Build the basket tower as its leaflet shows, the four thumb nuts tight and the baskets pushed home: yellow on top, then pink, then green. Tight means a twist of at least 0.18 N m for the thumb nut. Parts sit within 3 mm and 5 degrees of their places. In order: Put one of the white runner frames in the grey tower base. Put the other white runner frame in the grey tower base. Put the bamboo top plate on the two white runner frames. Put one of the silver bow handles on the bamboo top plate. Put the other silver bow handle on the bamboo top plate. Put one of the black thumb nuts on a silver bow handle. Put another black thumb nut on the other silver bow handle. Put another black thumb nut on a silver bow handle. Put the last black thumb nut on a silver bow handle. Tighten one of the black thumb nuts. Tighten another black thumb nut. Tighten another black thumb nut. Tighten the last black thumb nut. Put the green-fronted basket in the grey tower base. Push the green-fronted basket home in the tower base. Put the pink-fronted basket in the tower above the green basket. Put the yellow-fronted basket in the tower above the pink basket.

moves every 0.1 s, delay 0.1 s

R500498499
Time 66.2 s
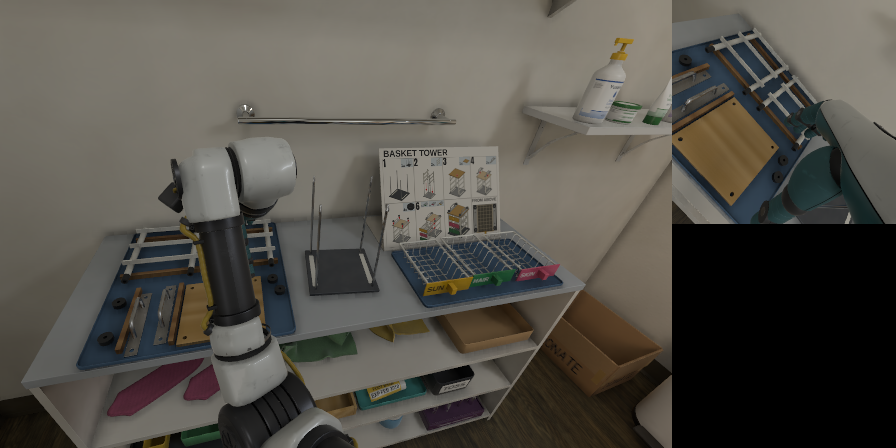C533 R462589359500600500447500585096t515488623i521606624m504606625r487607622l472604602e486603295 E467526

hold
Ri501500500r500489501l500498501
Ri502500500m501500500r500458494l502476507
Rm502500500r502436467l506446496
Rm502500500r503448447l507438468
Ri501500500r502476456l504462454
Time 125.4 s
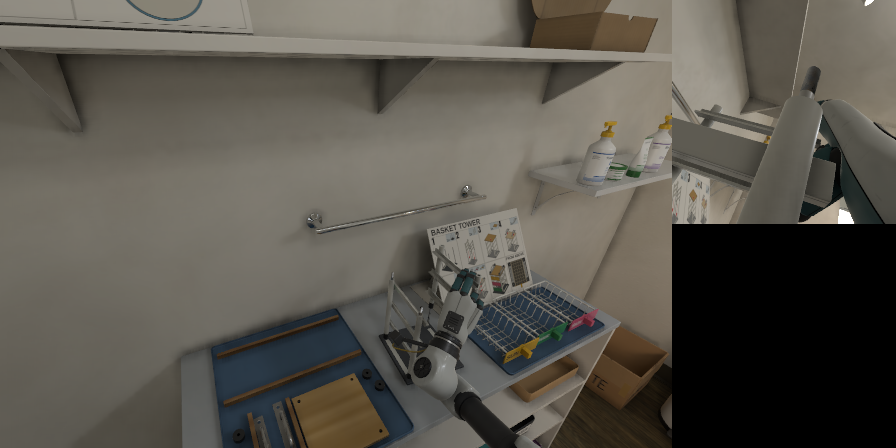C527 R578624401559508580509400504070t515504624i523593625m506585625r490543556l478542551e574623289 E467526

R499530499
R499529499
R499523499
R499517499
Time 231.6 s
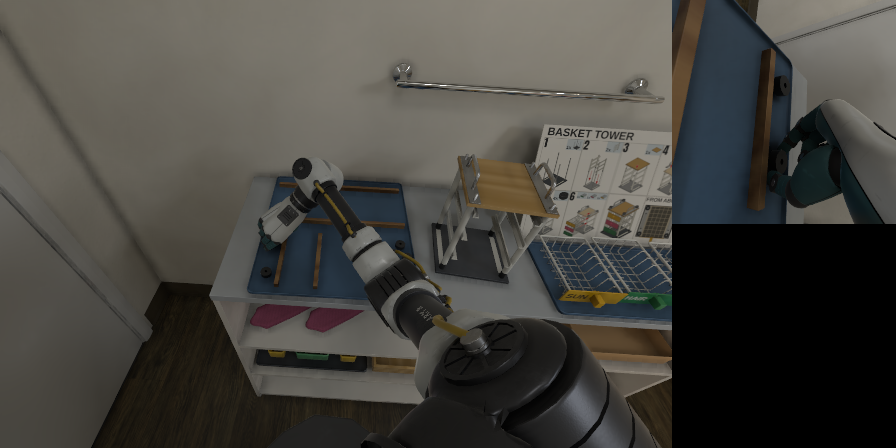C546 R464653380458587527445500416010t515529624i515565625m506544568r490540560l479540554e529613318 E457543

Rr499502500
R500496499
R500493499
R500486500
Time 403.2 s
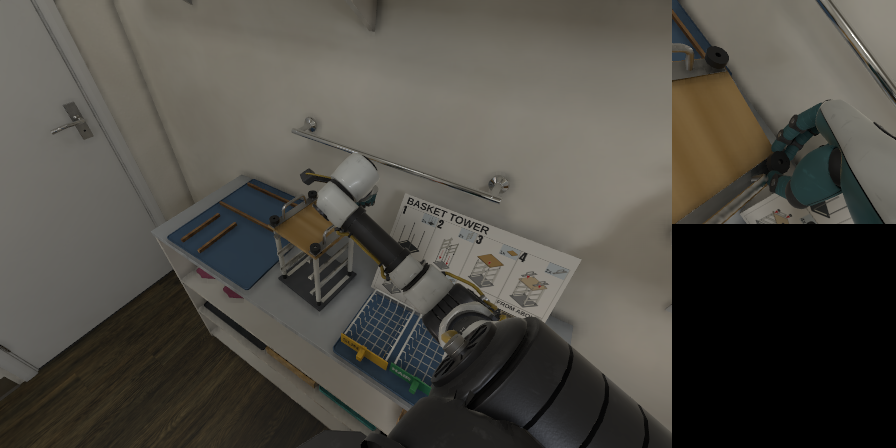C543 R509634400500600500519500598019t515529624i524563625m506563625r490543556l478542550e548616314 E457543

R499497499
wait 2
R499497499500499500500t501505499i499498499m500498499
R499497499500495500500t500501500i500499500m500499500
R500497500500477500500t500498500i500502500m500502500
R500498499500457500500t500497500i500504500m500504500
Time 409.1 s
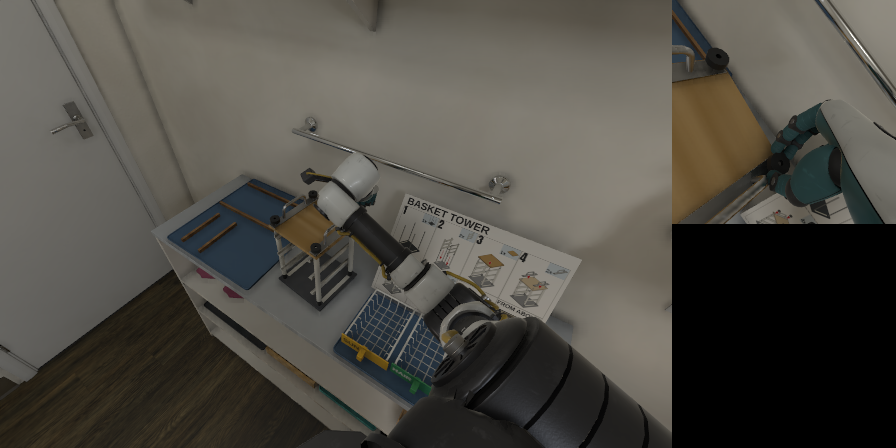C543 R509634400500600501519500598017t515530624i524562625m507563625r490542556l478542551e549616314 E457543

R500498499500495499500t501506498i499498499m500497499
R500498499500477499500t499500500i500501500m500501500r500499500
R500498499500457500500t499498500i500503500m500503500r501499500
R500498498499447500500t499496500i500504500m500505500
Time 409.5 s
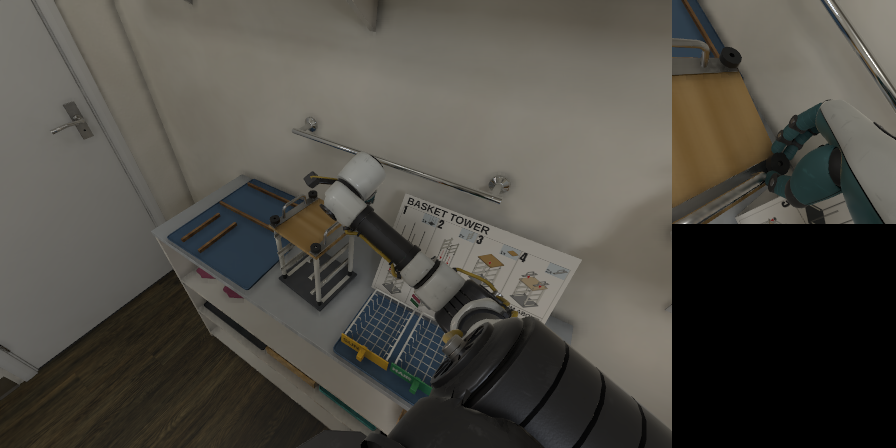C543 R509634400501600501498500600020t516528625i524563625m507564625r490542556l478542551e553614315 E457543

R501498498499447501500i500504500m500503500
R499498499500451501500
R498498499500457501500
R498498499500461501500t500505500i500497500m500497500r499499507l501498506
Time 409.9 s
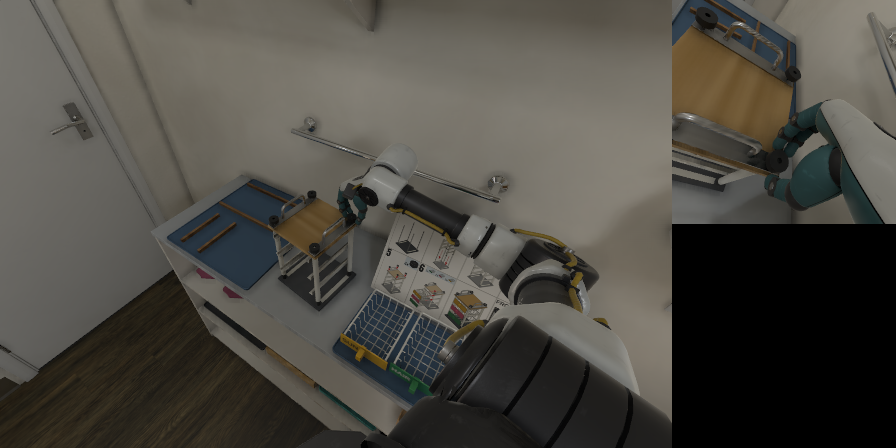C543 R508634400501600500433501574027t515525624i524567625m506567625r491542556l478542551e573593318 E457543

R499498499500461501500t500506500i500495500m500496500r499499510l501497509
R500498500500460501500m500496500
R499498499499462501500t500501500i500499500m500501500r500500504
R498498498500475500500t500505498i499497498m500499499r500500499l500501500
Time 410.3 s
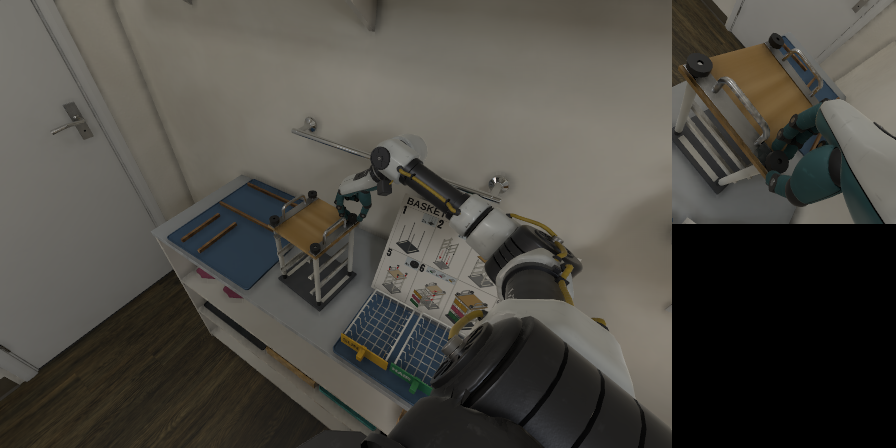C543 R509634400500600500404500528020t516529625i524565626m506564625r490540566l479539559e570591323 E457543

R499498498500489500500t500511497i499494498m500497499r500500497l500500497
R500498498t501514496i499494498m500495498l501500497
R500498498500503500500r500500497l501500497
R500498499500517499500t500513496i499493498m499494498r500500497l501501497
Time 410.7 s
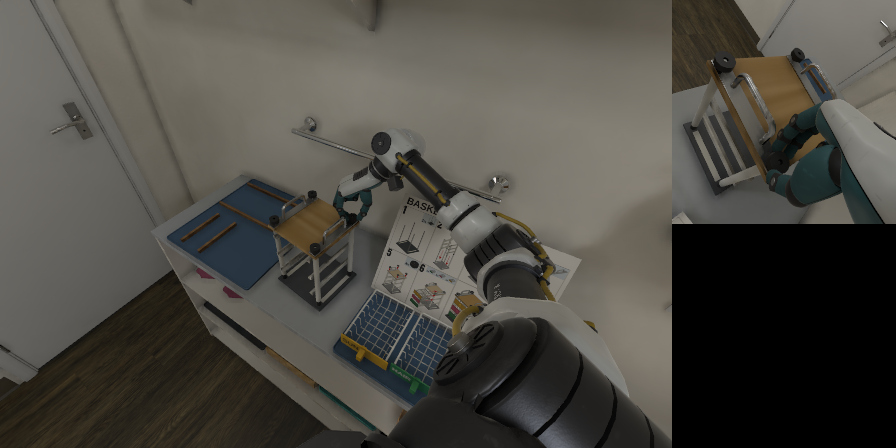C543 R509634400500600500401500513018t516530624i524564625m506564625r490540563l479539557e563593326 E457543

R500498499500531499500
R500498498501538500500r500500497l500500498
R499498498501539501500l500500498
R499498499500539501500r500501497l500500498
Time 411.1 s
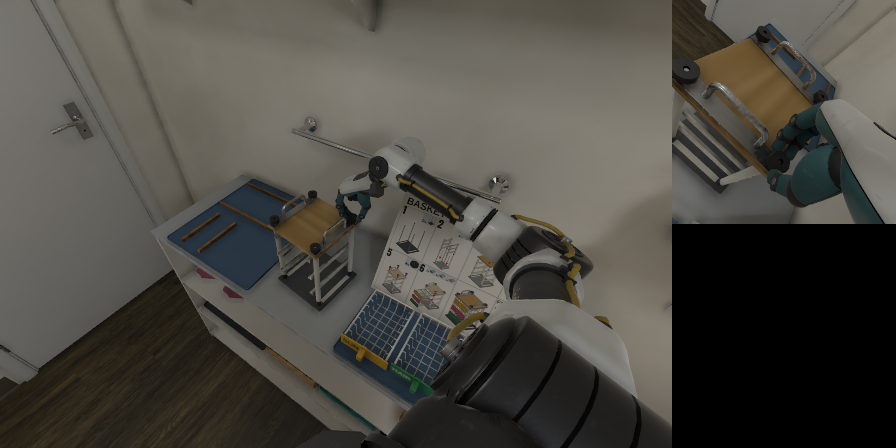C543 R509634400500600500415500553017t515531624i524564625m505563625r490540560l479539554e572590322 E457543

R499498499500541500500
R499498499500545500500t502512497r500501498l500501498
R499498500500550500500
R500498500501555500500
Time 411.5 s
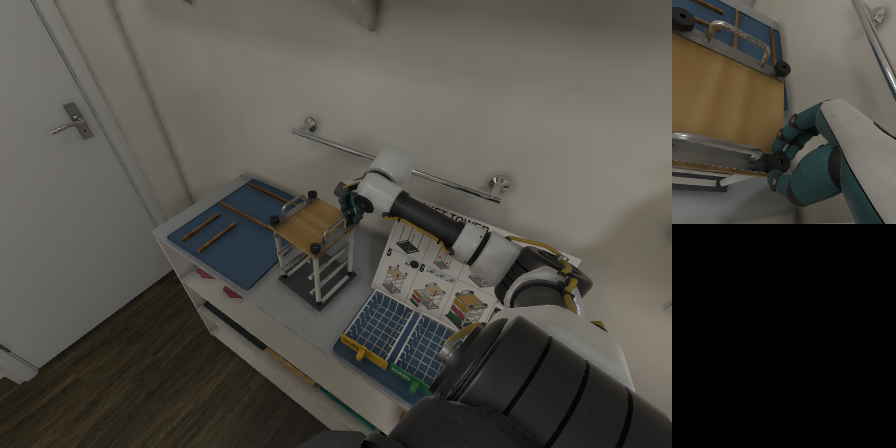C543 R509634400499600500460500592017t515531624i524563625m505563625r490541557l479540552e573596317 E457543

R499498500500553499500t501509498i499495499m500496499r500501499
R499498499500535499500t500504499i500498500m500499500r500501500
R499498499500510499500t499499500i500501500m500502500r500500501l500500501
R501499499500480499500t500497500i500504500m500504500r500499501
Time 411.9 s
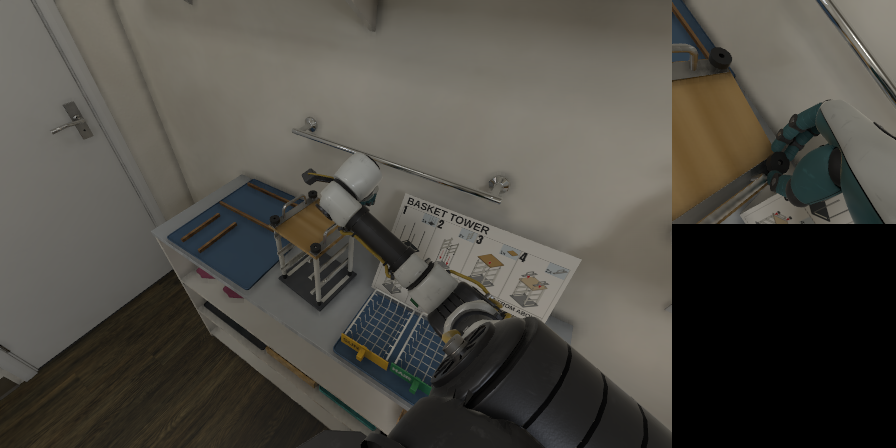C543 R509634400499600500517500599018t514530624i524564625m505563625r490542557l478541551e551615314 E457543

R501498499500457499500
R501498498500447499500i500502500
R499498498499446500500
R498498498499451501500t500499500r500500501l500499501
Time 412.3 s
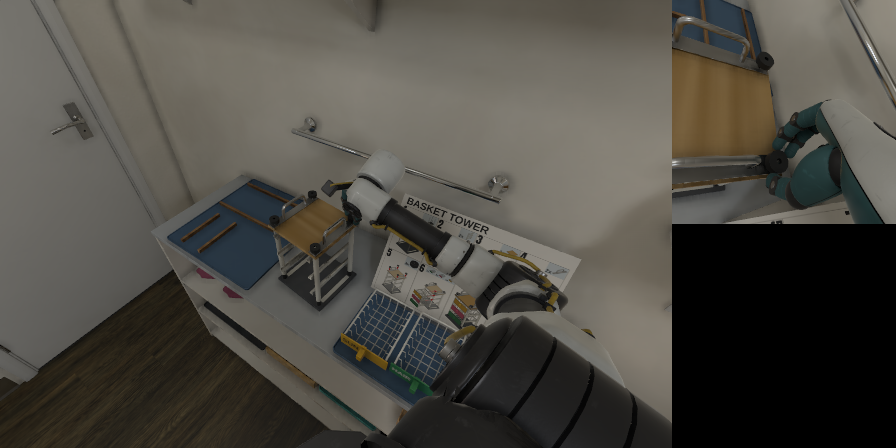C543 R509634400501600500461500592025t514527624i524567625m505567625r490541558l478541552e567603316 E457543

R498497499500458502500i500501500r500500502l500500502
R499498500500460501500t501504500i500497500m501497500r500499508l501499507
R499498500500461500500t501505500i500496500m501496500
R499498500500461501500m501496500
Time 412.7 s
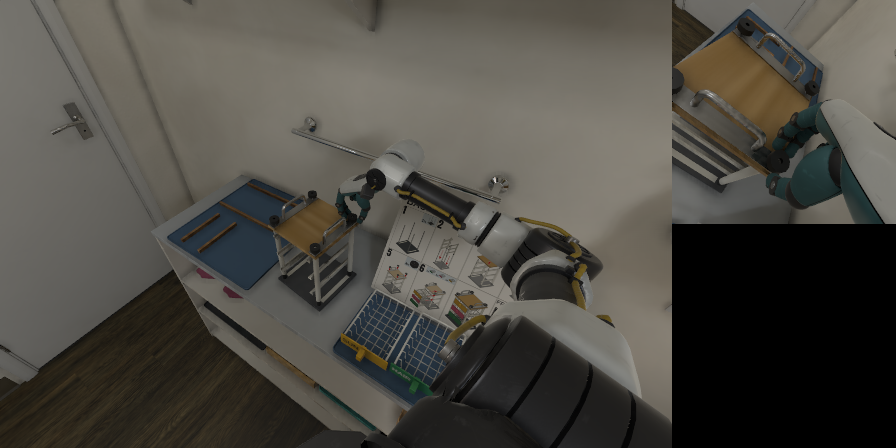C543 R509634400501600500416501554022t515528624i524566625m506566625r491540563l479539557e574590320 E457543

R499498499500462501500t500501500i499500500m501500500
R498498498500474501500t500506498i499498499m500499499r500500499
Rt500510497i499495498m499497498r500500497l500500497
Rt500511497
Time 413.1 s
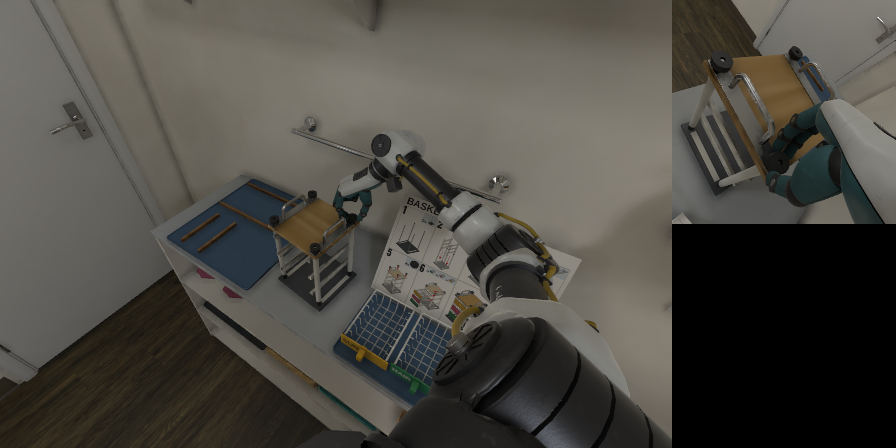C543 R509634399500600500401500514020t515529624i524565625m507564625r490540565l479539559e564593325 E457543

R500497498500502500500t500512497m500496499r500500497l501500497
R500497499500515499500i499495499r500500497l501501498
R500498499500529499500t501512497m500495499l501501498
R500498499500537500500t502513496i499494499r500500497l500500498
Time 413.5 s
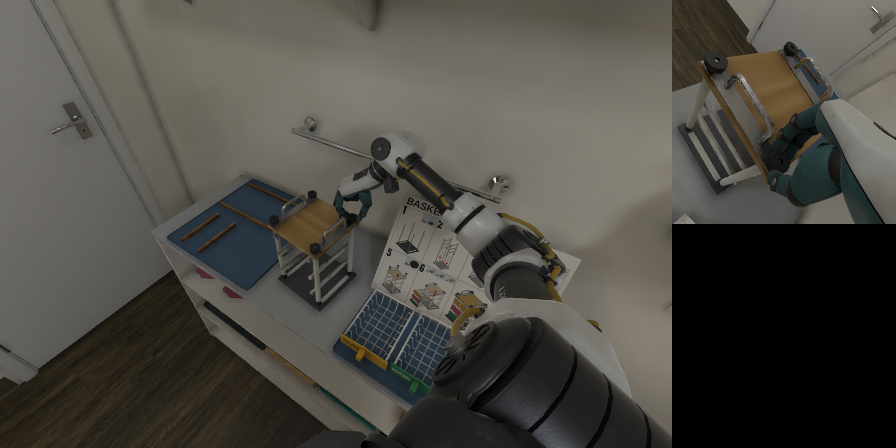C543 R509634400501600500404501527018t514531624i524564625m506564625r491540561l479540555e565593325 E457543

R499498499501539501500l500500498
R499498499501539500500t501509498i499495499m500496499r499501497l500500498
R499498499500540500500l500501498
R498498499500545500500t501511497i499494498m500495498
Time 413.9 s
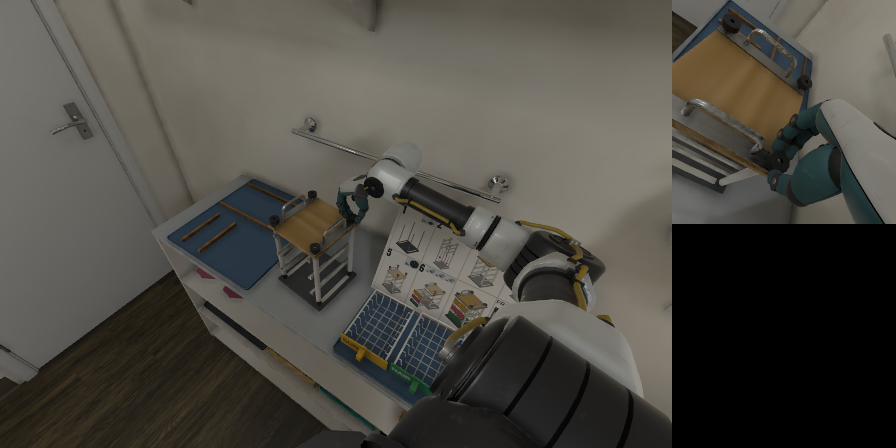C543 R509634400500600500431500573018t514531624i524564625m506564625r490540558l479540553e575590320 E457543

R499498499500550500500t502514496i499493498m500494497r500501499l500501499
R499498500501554500500l500501499
R499498500500554500500m500494498r500501499
R499498499500538499500m500496499r500501499
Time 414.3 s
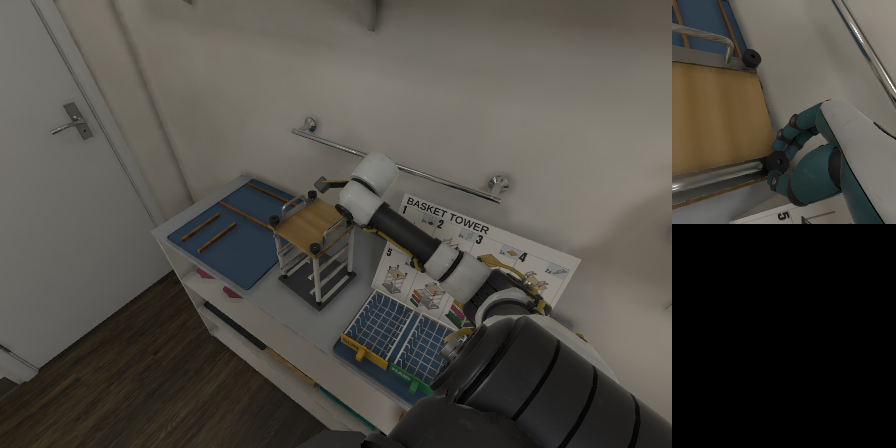C543 R509634400499600500495500600017t514531624i524564625m506563624r490541557l478542552e563607315 E457543

R499498499500517499500
hold
hold
R500498499500499499500t503511497i499495499r500501500
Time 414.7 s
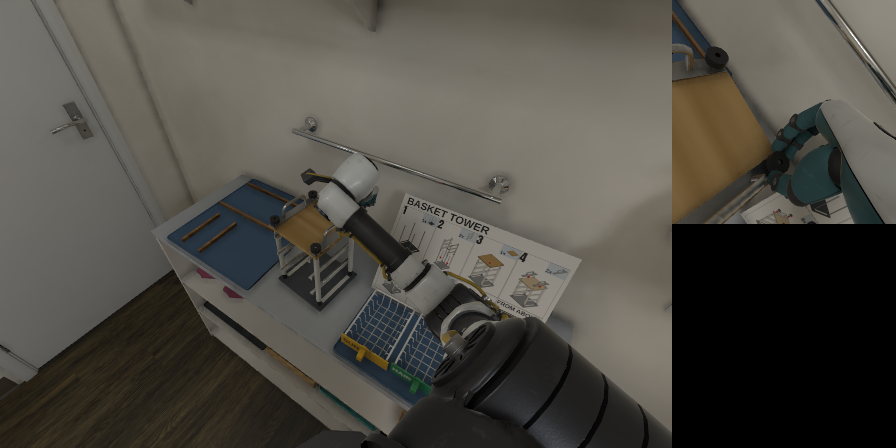C543 R509634400499600501519500598017t513531624i524564625m506563625r490542556l478542551e549616314 E457543

R499498500500495499500t501504499i500498499m500498499
R500498500500476499500t499499500i500501500m500501500r500499500
R500498500500457500500t499497500i500503500m500503500r500499500
R500498498499447500500t499497499i500505500m500505500
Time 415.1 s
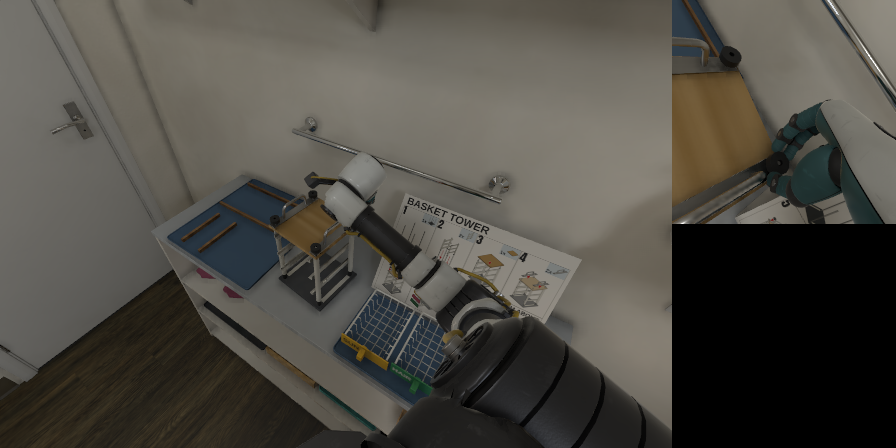C543 R509634400501600501498499600020t514528625i524564625m506563625r490542556l478542551e554613315 E457543

R500498498499447501500i500503500
R499498498500451501500t500498500i500501500
R498497499500457501500t501499500r500498503l500500503
R498498499500461501500t502503501i500498501m500498501r500499510l501497508
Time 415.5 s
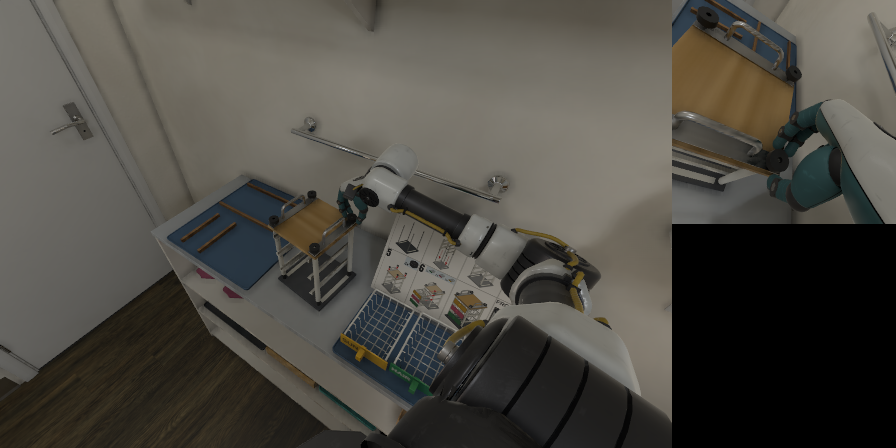C543 R509634400501600500433500574027t513526624i524568625m506568625r490542556l478542551e574593318 E457543

R498498500499462501500t502505500i500496500m500496500
R499498500499462500500i500495500m500496500
R499498499500462501500i500497500m500498500l500500502
R499498498500474501500t500505498i499498499m500499499r500500499
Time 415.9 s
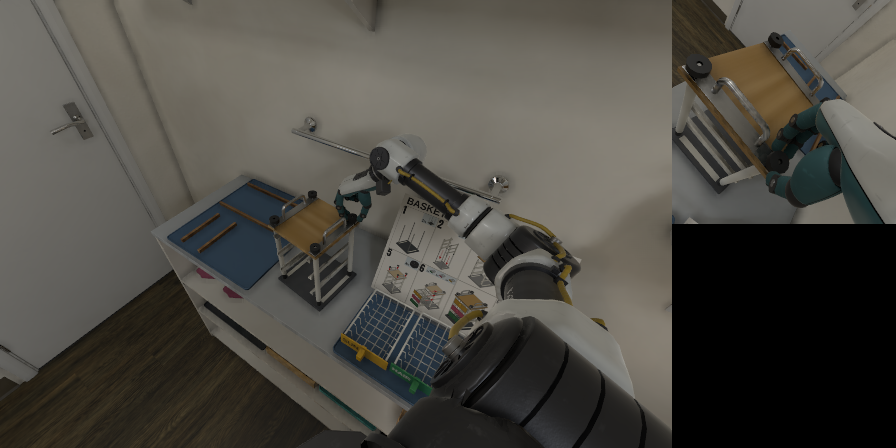C543 R509634400501600500404501529021t516529624i524564626m506565625r490540566l479539559e569592323 E457543

R499498498500489500500t500511497i499495498m500497498r500500497l500500498
Rt500513497m500496498
R499498498501502500500t500509498m500497499r500500497l501500497
R500498499500515500500r500500497l501501497
